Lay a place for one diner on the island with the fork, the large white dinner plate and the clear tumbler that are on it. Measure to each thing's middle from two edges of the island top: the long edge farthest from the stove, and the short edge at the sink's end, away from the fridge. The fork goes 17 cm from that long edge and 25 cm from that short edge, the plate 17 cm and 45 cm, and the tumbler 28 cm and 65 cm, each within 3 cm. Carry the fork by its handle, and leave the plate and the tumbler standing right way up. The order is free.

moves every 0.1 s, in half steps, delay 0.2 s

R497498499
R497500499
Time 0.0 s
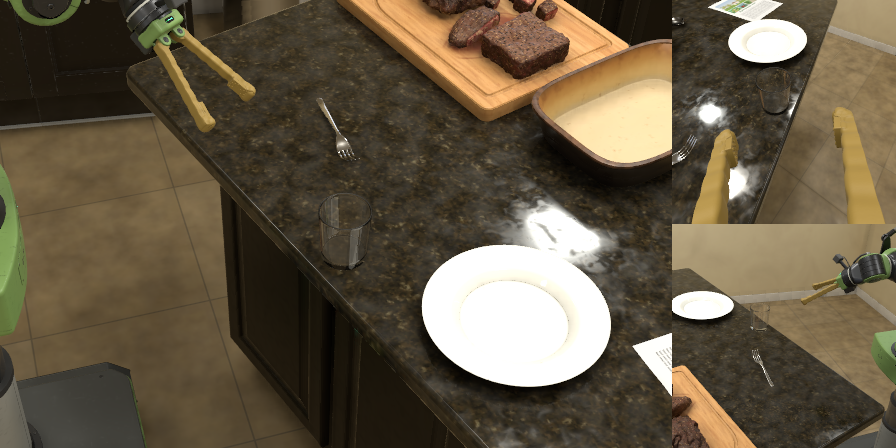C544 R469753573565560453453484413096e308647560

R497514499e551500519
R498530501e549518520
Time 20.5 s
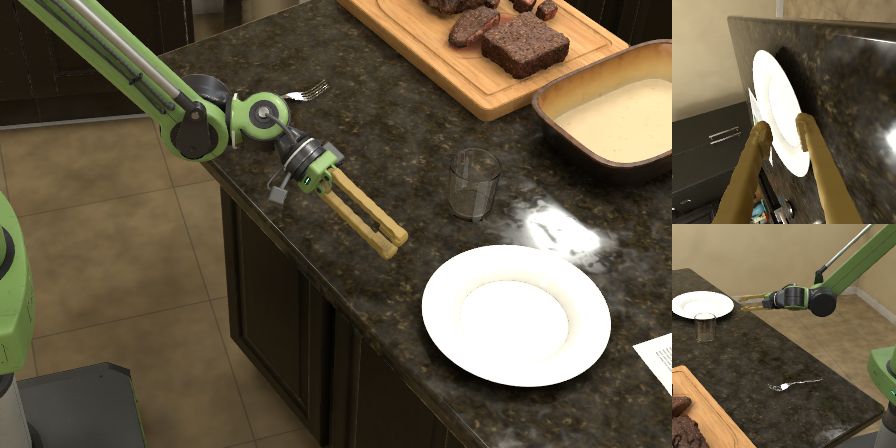C544 R530784536573540445468592524025e379667574

R527532485494478487500
R530530484494480489500
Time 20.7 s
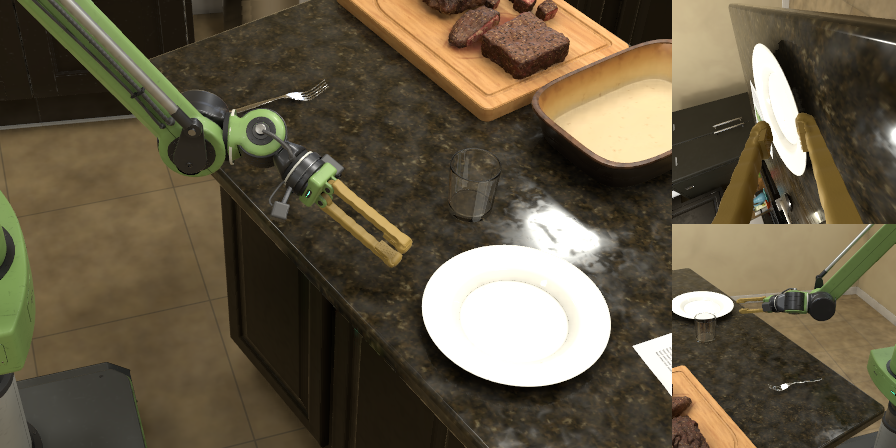C544 R532787535578535448471594520025e384668573

R533520479496488493500
R537510479499494496500
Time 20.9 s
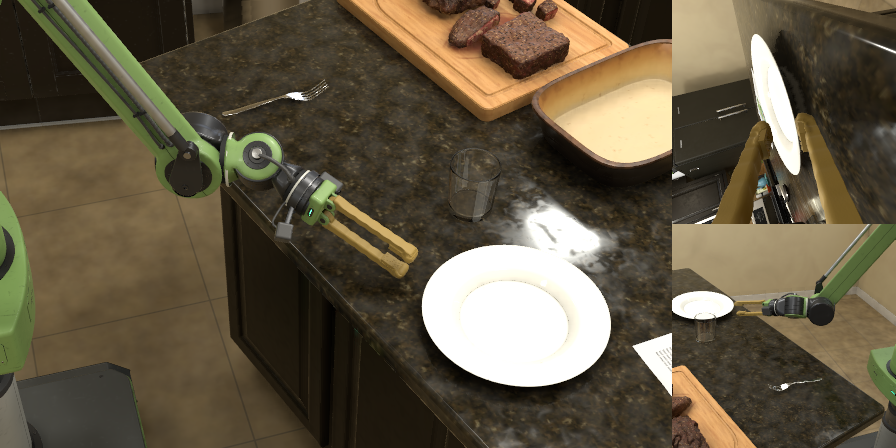C544 R535791534583530454474595515025e391671571

R542502480
R541498478
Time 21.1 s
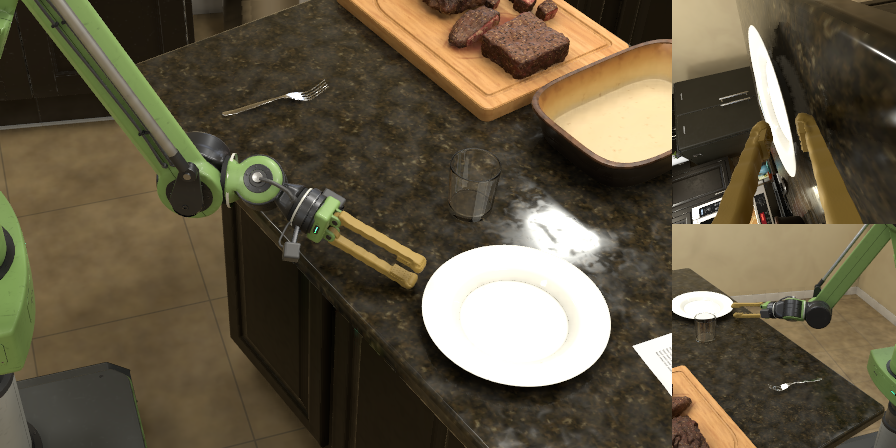C544 R538794532587527458476596512025e397673569

R534498482
R525498485
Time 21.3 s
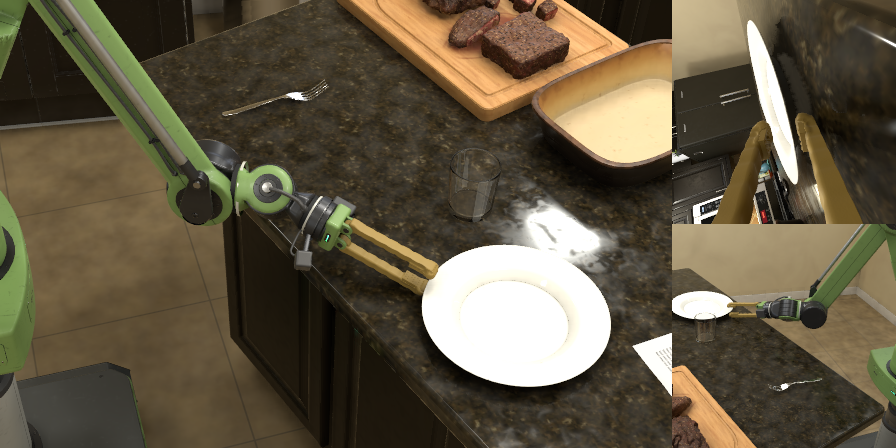C544 R543794530587526459477597512025e400675567

R514498491
hold
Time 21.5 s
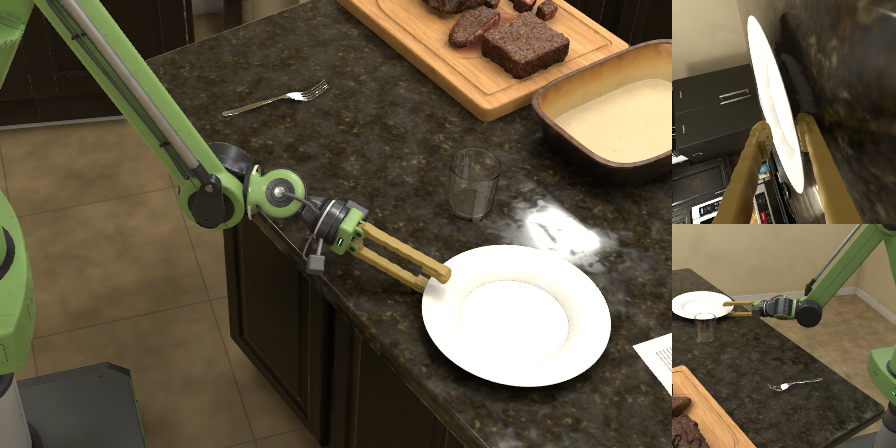C544 R547794528587526459476596512025e402676567

R499496498499500498500
R497496499499500498474
